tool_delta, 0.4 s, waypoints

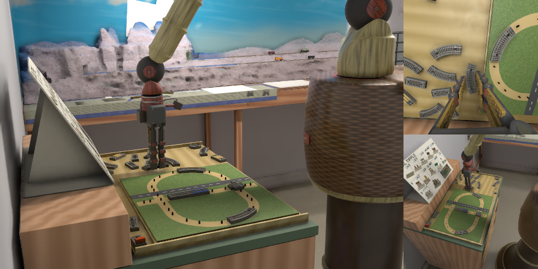R -153 420 1308, 0 100 0, 45 0 -89, 26. Base. Camera 468, -1 25 97, 100 3 0

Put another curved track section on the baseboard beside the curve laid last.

R504555477500501474490 B500500500
